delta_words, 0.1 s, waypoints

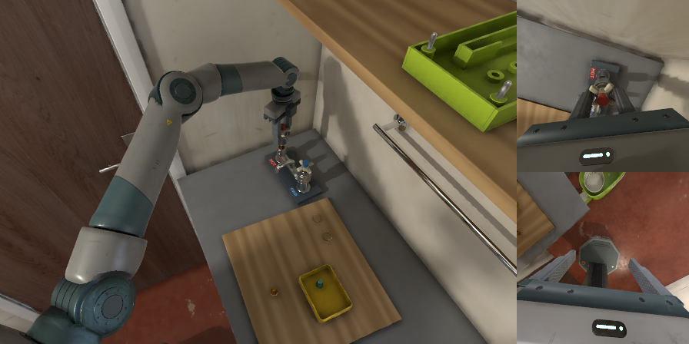R -136 628 -161, 0 100 0, -36 0 -93, 128. L 41 817 776, 0 100 0, 66 0 75, 43. Camera 956, -4 79 61, 100 5 0

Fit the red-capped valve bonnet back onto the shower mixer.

R right 0 L down 22 cw 1 close 10
